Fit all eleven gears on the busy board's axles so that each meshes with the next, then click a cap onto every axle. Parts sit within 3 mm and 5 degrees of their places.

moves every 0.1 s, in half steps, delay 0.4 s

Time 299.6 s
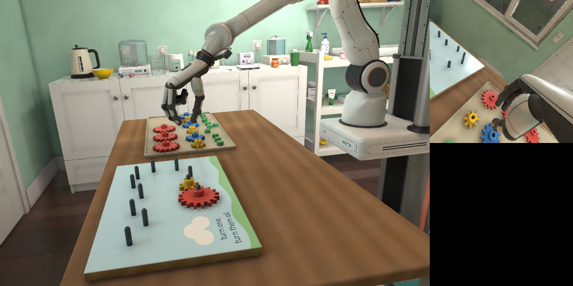C518 R469561518498600496404497474031t521540677i534592678m509593678r486557594l470555585e596459545

R492498611504516498500
R492498611504514498500
R492500611502514500500
R492500613502514500500
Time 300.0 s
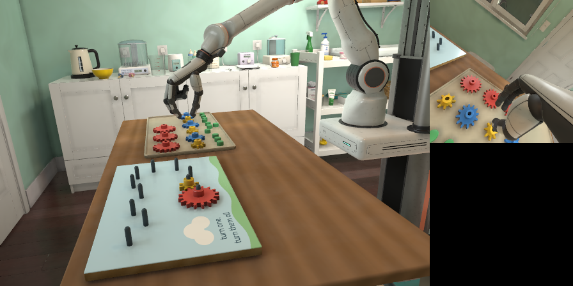C518 R466561543498600497401498485031t521540677i534592678m509593678r486557594l470555585e595459550

R492498611504514500500
R492498611504514500500
R491500609502512500500
R491504607502512500500
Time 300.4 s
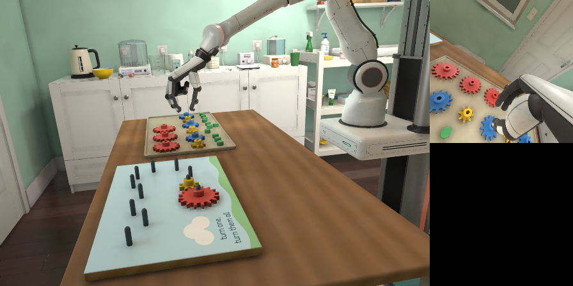C518 R465561567499600498400499496031t521540677i534592678m509593678r486557594l470555585e593461557

R493514594502512500500
R496528570502510500500
R498532544504506500500
R501528518
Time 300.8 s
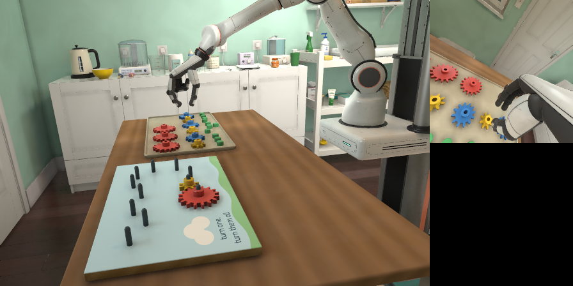C518 R463562591500600499400500505031t521540677i534592678m509593678r486557594l470555585e589464564

R502516502
hold
hold
hold
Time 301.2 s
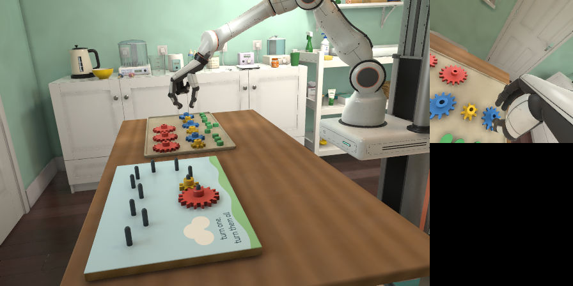C518 R462568602500600500400501510031t521540677i534592678m509593678r486557594l470555585e585468568

hold
hold
hold
R502498496
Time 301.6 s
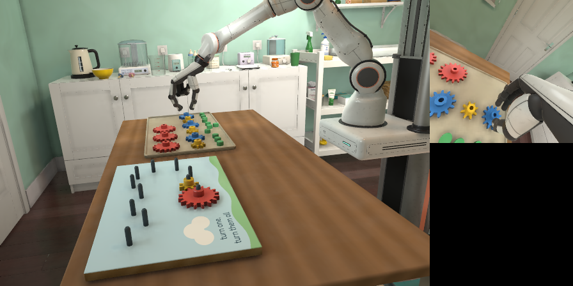C518 R462569602500600500400500510031t521540677i534592678m509593678r486557594l470555585e585468568

hold
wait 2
R504514500
R504528500500500502500
R504528500
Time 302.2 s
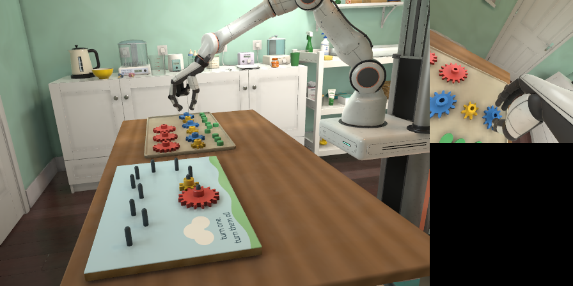C518 R462569602500600500400500510031t521540677i534592678m509593678r486557594l470555585e585468568

R502516500
R502508500
R502506500
hold
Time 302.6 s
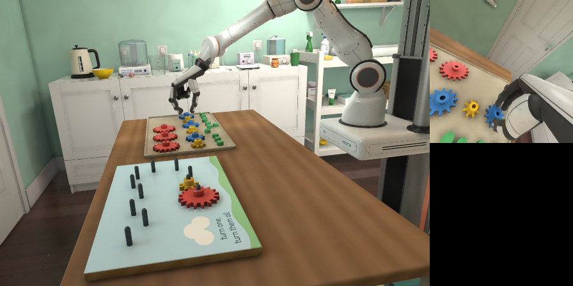C518 R462574602499600500400499510031t521540677i534592678m509593678r486557594l470555585e584468569

hold
Rt500505500i500496500m500495500
hold
Rm500495500
Rt500505500i500496500m500495500
Rt500504500m500495500
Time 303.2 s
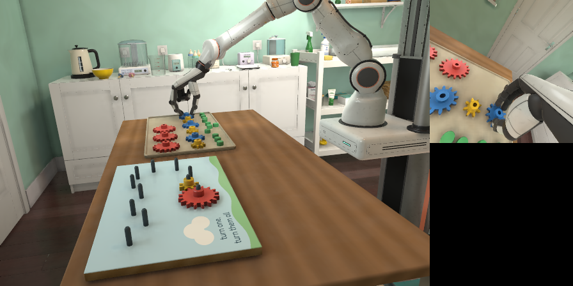C518 R462575602499600500400499510030t521541677i534592678m509592678r486557594l470555585e584469569

Rt500505500i500496500m500495500
Rt500505500i500496501m500499500
Rt500500499i499496500
Rt500504499i499499500m500497499
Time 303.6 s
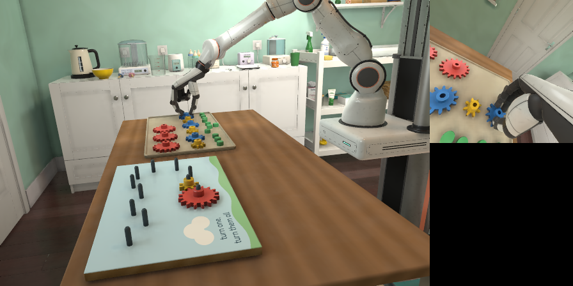C518 R462575602500600500400499510019t521546677i534587678m509585678r486557594l470555585e584469569

Rt501509497i499497498m500494497r500501497l500500498
Rt501516496i499496498m500492497r500500496l501500496
Rt502517495i499494497m500492496r500500496
R502492498i499494498r500500496l501501496
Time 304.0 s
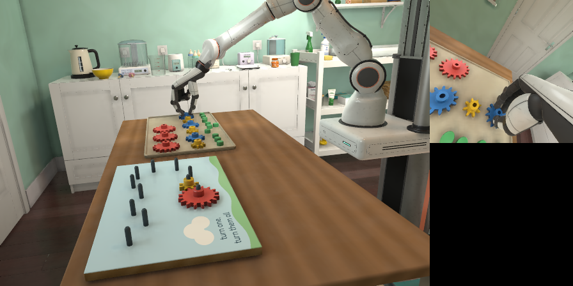C518 R462575602499600500400499510016t521547677i534583679m509584679r486557594l470555585e584469569

R502476498r500500496l501501496
R502452494m499492497r500500496
R503430486t500515496r499501496l500501497
R504426460500496500500r499501496l500501497
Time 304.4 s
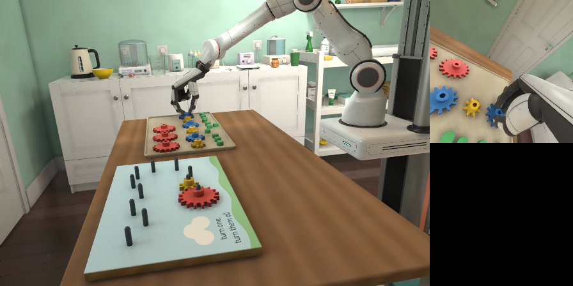C518 R462575602500600500400499510013t522549676i534583677m509583678r486557590l470556581e584469569

R508442429500494500500
R511464405500492500500r500501496l500501497
R511482395500490500500
R511492393500490498500
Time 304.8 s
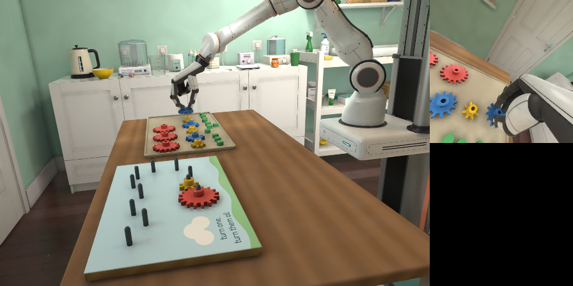C518 R462564600499600500400499510013t522549676i534584678m509583678r486557585l470557576e588465566

R511496395500490498500t499514496r499502499l500501499
R513498395498490500500
R513498395498490500500
R513498395498490498500r500502499
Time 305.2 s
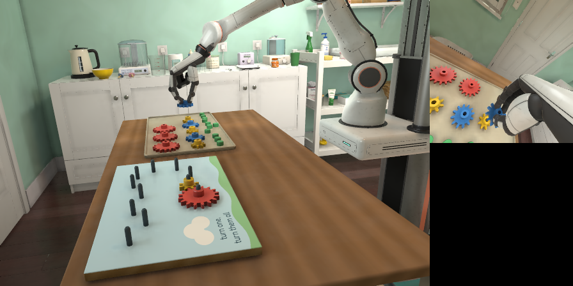C518 R464558579499600501400499503013t522550677i534584678m509583678r486558581l469558573e594460558

R511498395498490498500
R511498395498488500500
R513498395498488500500
R513498395498490500500
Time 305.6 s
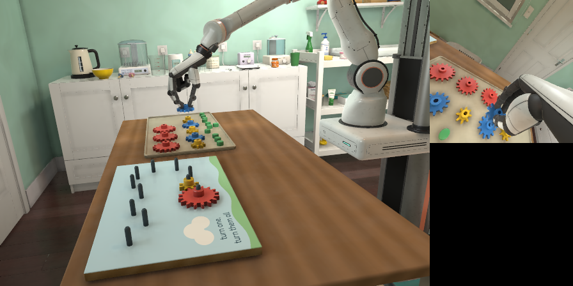C518 R466558556499600501400499496013t522549677i534583678m509583678r485560580l469559572e597458552

R511498395500490500500
R511498395500488500500
R511498397498488500500
R511498397498488500500
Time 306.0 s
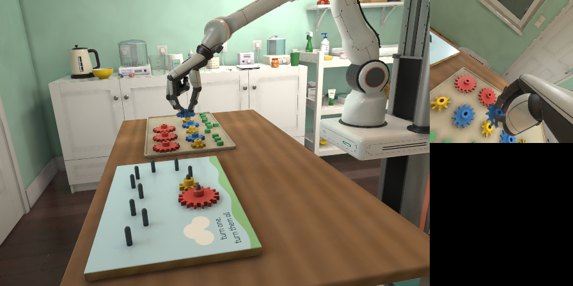C518 R468558533499600500401499488013t522549677i534583678m509583678r486561579l469559572e598458546

R511498397498488500500
R513498395498488500500
R513498395498490500500
R511498397498490500500
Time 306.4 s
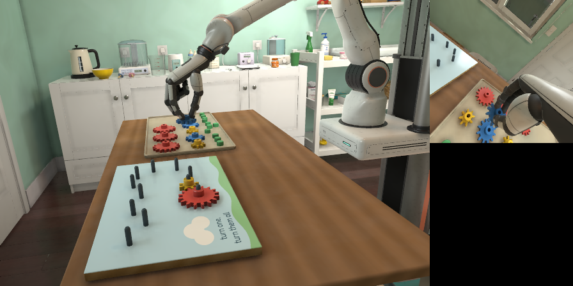C518 R470558510499600501402500480013t522549677i534583678m509583678r486561579l469559572e597459540

R511498395498490500500
R511498395498490500500
R511498397498490500500
R511498397498490500500
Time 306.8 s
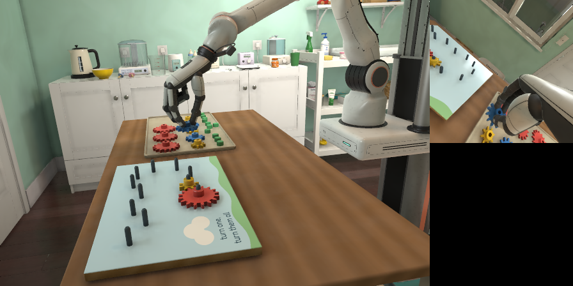C518 R472558487500600501404500472013t522549677i534583678m509583678r486561579l469559572e595461533

R511498399498490500500
R511498399498490500500
R511498401498492500500
R510500413496492502500
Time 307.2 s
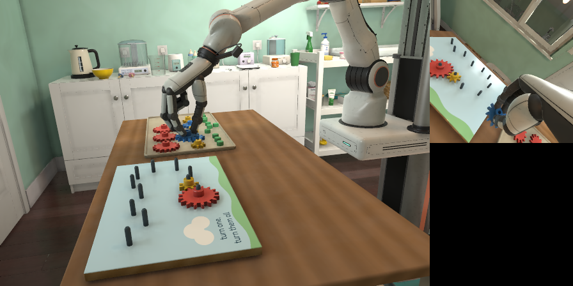C518 R474558463500600501407501464013t522549677i534583678m509583678r486561579l469559572e591465525

R508504427496494502500
R505508450
R505510474498498500500
R502508492
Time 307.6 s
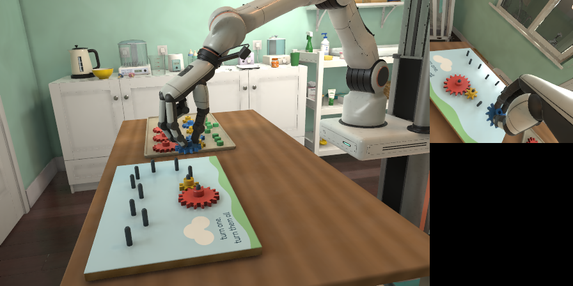C518 R476558441501600501409501458013t522549677i534583678m509583678r486561579l469559572e587472515

R500502500
hold
hold
hold
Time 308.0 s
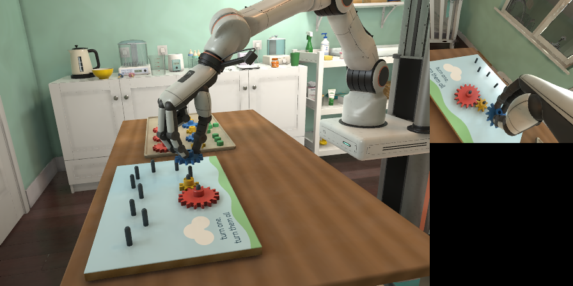C518 R477560431500600501410501456013t522549677i534583678m509583678r486561579l469559572e585475511

hold
hold
R500496506
hold
hold
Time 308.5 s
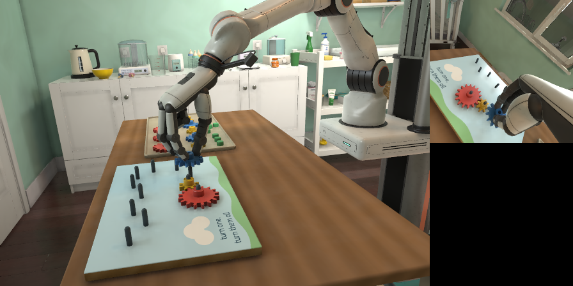C518 R477561431500600500410500456013t522549677i534583678m509583678r486561579l469559572e585475511

hold
R502504502500492500500
R504510504500486500500
R502512504500490500500t499514495
R502510502
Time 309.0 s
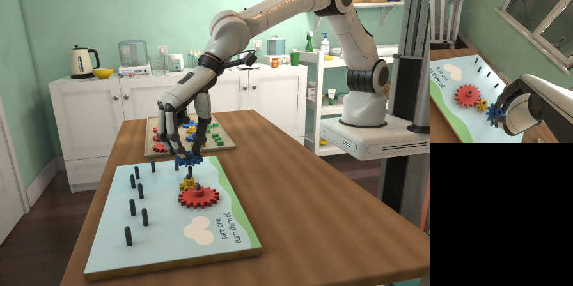C518 R477561432500600500410500456013t522549677i534583678m509583678r486561579l469559572e586475512

R502510502
R502510502
R500514502
R502518502
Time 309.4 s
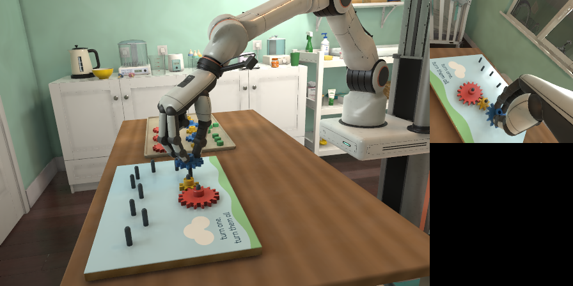C518 R477563432500600500414500450013t521549676i534583678m509583678r486561579l469559572e585475512

R502522502
R502520502
R502516502
R502512502
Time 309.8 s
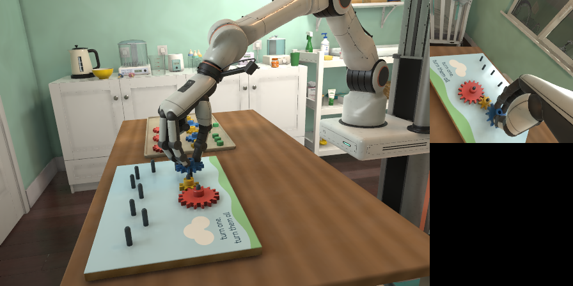C518 R477566432500600500413500450013t521549676i534583678m509583678r486561579l469559572e584476512

R500508502
R500504502
R502500502
R502500502
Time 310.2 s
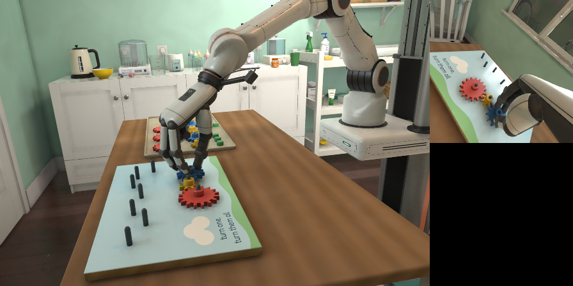C518 R477571432500600500413500450013t521549676i534583678m509583678r486561579l469559572e583477511

hold
hold
Rt500507498i499497499m500496499
Rt500501500i500501500m500499500
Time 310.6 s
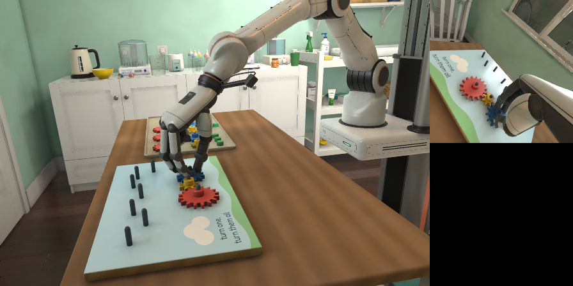C518 R477572432500600500413500450013t521549676i534583678m509583678r486561579l469559572e583477511

R502498502t500499500m500501500
Rt500499500i500502500m500502500
Rt500498500i500502500m500503500
Rt500497500i500503500m500503500
Rt500493500i500508500m500508500r500498505l501497503
Rt500492500m500509500l501496505
Rt500493500m500508500r500497509l501497508
Rt500495500m500503500r500499506l501499506
R500490502t500499500i500502501r500500505l501499504
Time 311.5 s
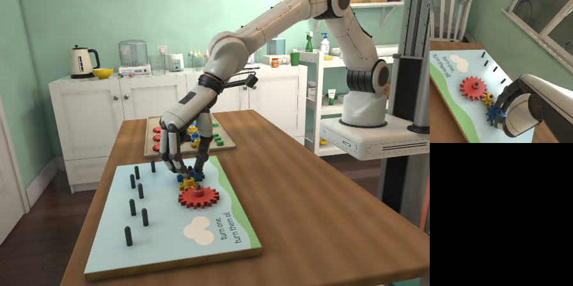C518 R477572432500600500413500450020t521546676i534587678m509587678r486561579l469559572e583477511

R500474502t500502500m500501500r500499505l501500504
R499456512t501508499i499498500m500498499r500499503l500501502
R494446532500502500500t501513497i499495498m500495498r500500498l500501498
R485454559t500499500i500498499m501500500r500500501l500500501
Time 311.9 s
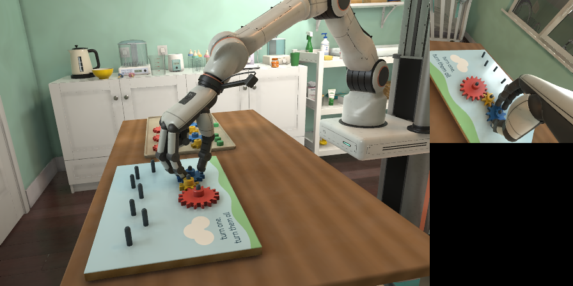C518 R477572432500600500413500450035t521538676i534593678m509595678r486558589l470555581e583477511

R476474585500504500500t500501500i500498500m500499500r500500501l501500501
R473490601500506500500t499494502i501502501m500501501r500500503l501500503
R473496605500506500500t500501500i500501500r500500501l500500501
R473496603500506500500t500497501m500499501r500500501l500500501
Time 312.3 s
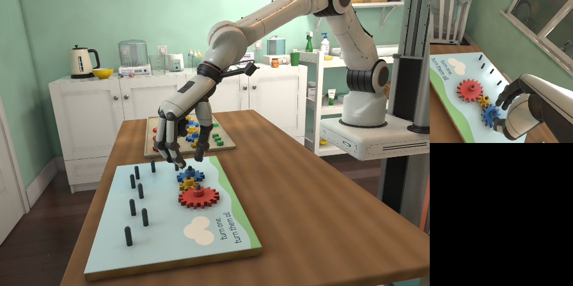C518 R476563436500600500413500451023t522547675i533591677m509592676r486558591l469556582e585473515

R473500603500506498500
R473498603500506498500
R473498603502506500500i500500501
R473498603502506500500
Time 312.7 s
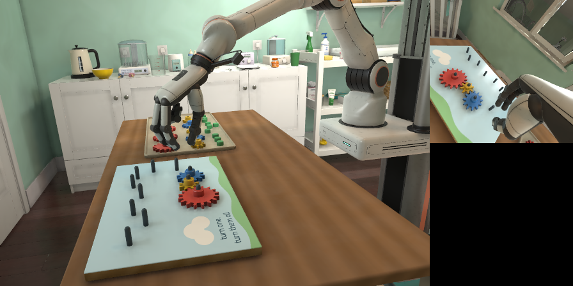C518 R470561458500600500411500454028t521543676i534592678m509593677r486557593l470555584e586469524

R473498603502508500500
R473498605500508500500
R473498603500506500500
R473498603502506500500
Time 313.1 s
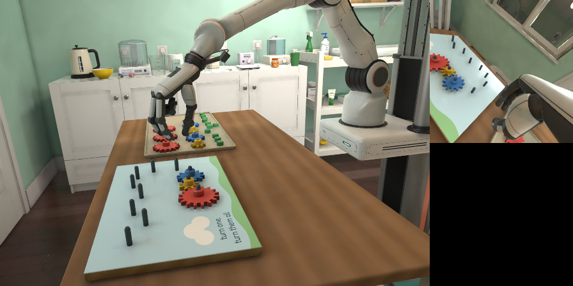C518 R464561480500600500409500458030t521541677i533592678m509592678r486557594l470556585e585467532

R473498603502506500500
R473498603500508500500
R473500603500508500500
R471498604502506502500
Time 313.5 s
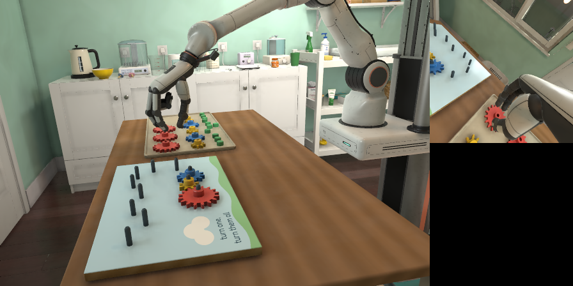C518 R458561503500600500407500463029t521541677i533592678m509592678r486557594l470556585e583467540

R473498603502506502500
R473500601500506500500
R475504599500506500500
R478514585
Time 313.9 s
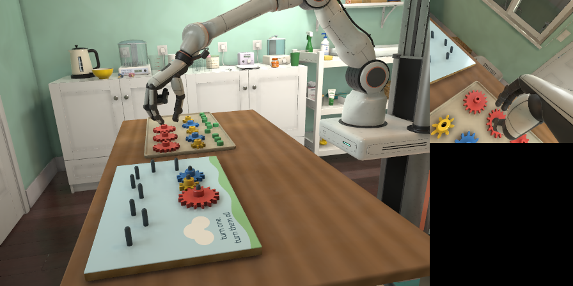C518 R452561525500600500405500467029t521541677i533592678m509592678r486557594l470556585e580469547

R483526565502504502500
R490532541
R497528518
R500516504
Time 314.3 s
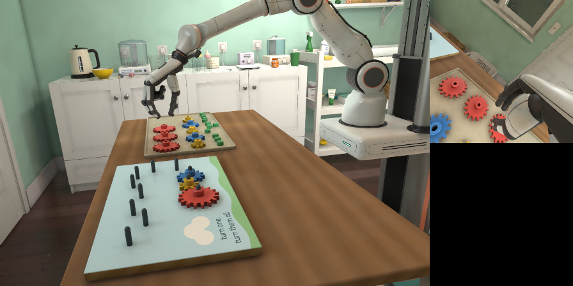C518 R446562547500600500404500471029t521541677i533592678m509592678r486557594l470556585e575473554

R502506498
R502500498500502500500
hold
hold
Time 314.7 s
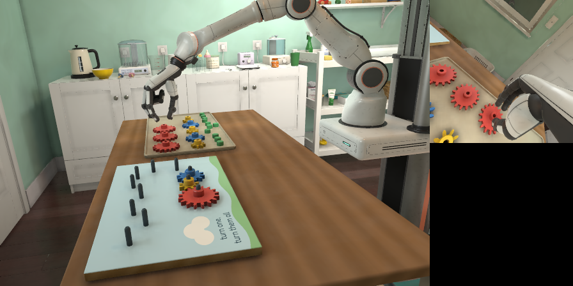C518 R444569555500600500404500472029t521541677i533592678m509592678r486557594l470556585e572476556

R504512500500500502500
R504526500
R504528500
R502518500
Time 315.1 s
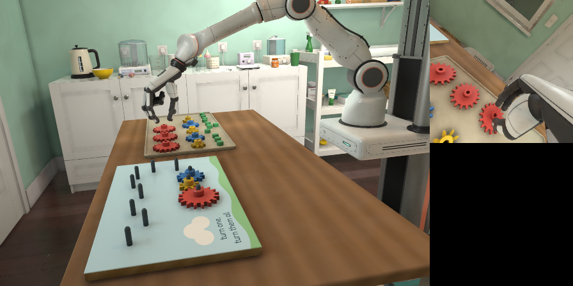C518 R443569555500600500404500473029t521541677i533592678m509592678r486557594l470556585e572476556

R502508500
R502504500
hold
hold
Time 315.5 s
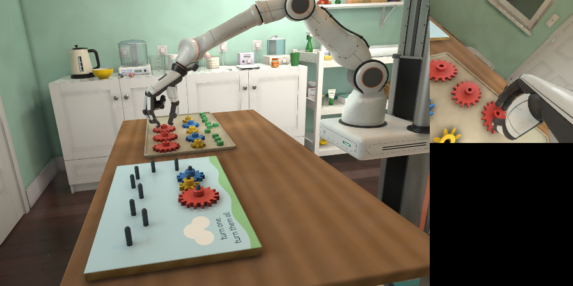C518 R444574555500600500404500473029t521541677i533592678m509592678r486557594l470556585e572476556

Rt500505500i500494500m500495500
hold
Rt500506500i500494500m500495500
Rt500505500i500494500m500495500
Rt500505500i500493500m500495500
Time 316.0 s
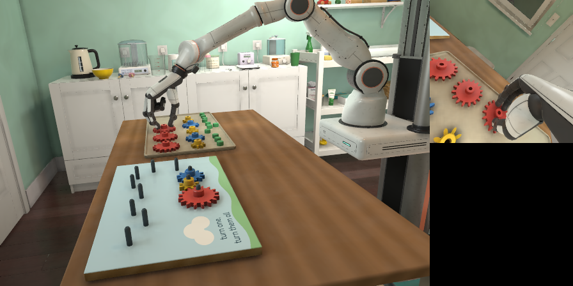C518 R444575555499600500404500473028t521541677i533591678m509591678r486557594l470556585e572477556

Rt500506499i500499499m500498499
Rt500506498i499496498m500498498r500500499l500500499
Rt501512496i499494497m500496497r500500496l501500496
Rt502515495i498490497m500492497
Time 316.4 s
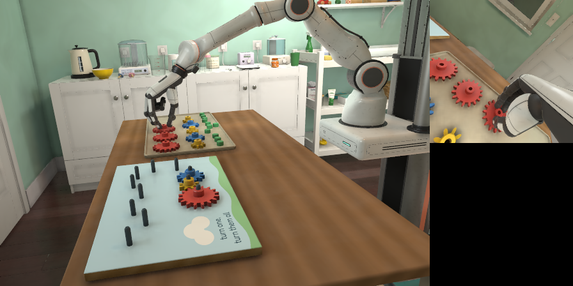C518 R444575555499600500404499473017t521546677i534584679m509585679r486557594l470556585e572477556

Rr500500496l501501496
R502492500r500500496l501501496
R502478500r500500496
R502456496m499494498r500501496l501501497
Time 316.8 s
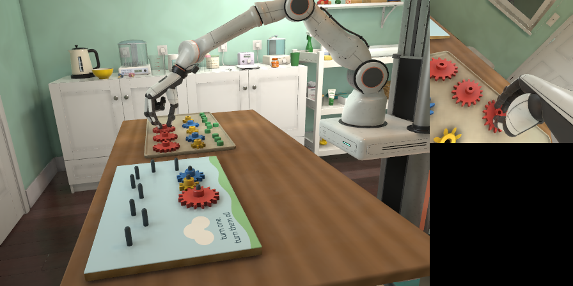C518 R444575555500600500404500473015t521548676i534584678m509584677r486557590l470556581e571477556

R503434490500498502500r500501496l500501497
R510430465500496500500
R515440435500494500500r499501496l500501497
R520462413500494500500
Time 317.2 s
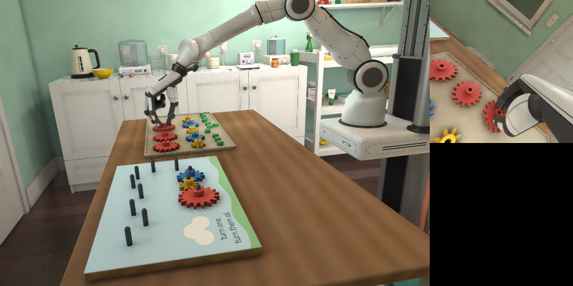C518 R444571554499600500404499473014t522548676i534584678m509583678r486557586l470557577e573475556

R523478403500492498500
R525490399500492498500t500514496r500502498l500501499
R525496399500492500500
R523496401500490500500
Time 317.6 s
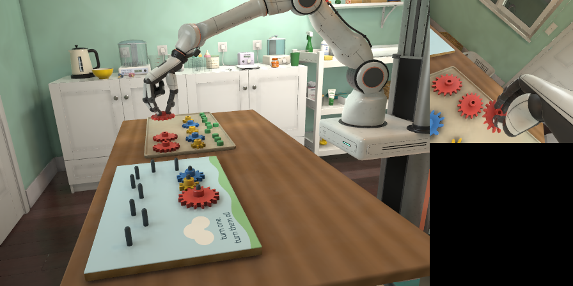C518 R446559542499600500405499470013t522549676i534583678m508583678r486559581l470558574e578470552

R523498401498490498500
R523498399498490500500
R525498399500490500500
R525498401500490500500
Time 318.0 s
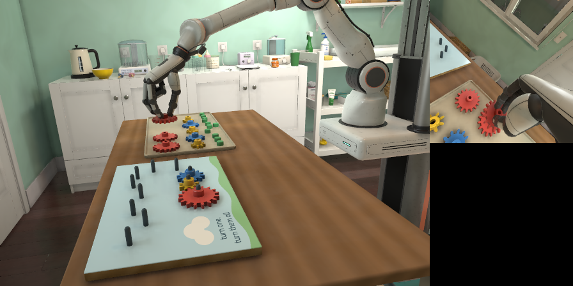C518 R451557520499600500407499464013t522549676i534583678m508583678r486560580l469559573e581468544

R523498403498492500500
R523498401498492500500
R523498399498490500500
R523498401500490500500
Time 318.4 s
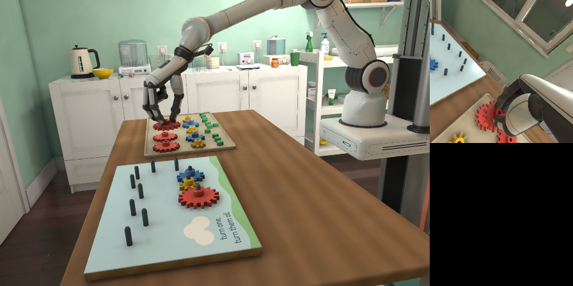C518 R456558497500600501410500457013t522549676i534583678m508583678r486560580l469559573e582468537

R525498401498492500500t499514496r499501499
R523496403498492500500
R523498405498492500500
R522500415498494500500
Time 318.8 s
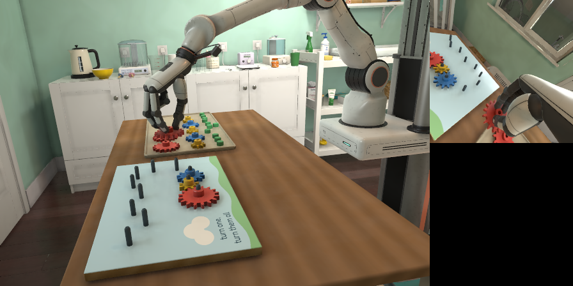C518 R461558475500600501413500451013t522549676i534583678m508583678r486560580l469559573e582470530

R519504431498496500500
R512508451498496500500
R507512474
R503510490
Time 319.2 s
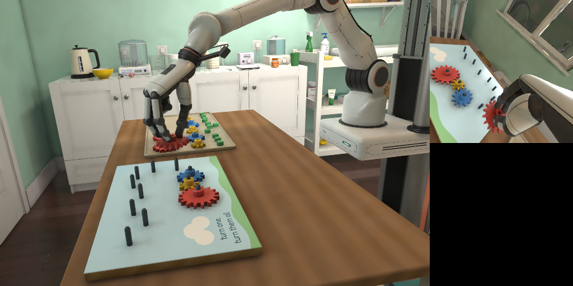C518 R465558454500600501416500446013t522549676i533583678m508583678r485561579l469559572e581473522

hold
hold
hold
R504502504498488502500
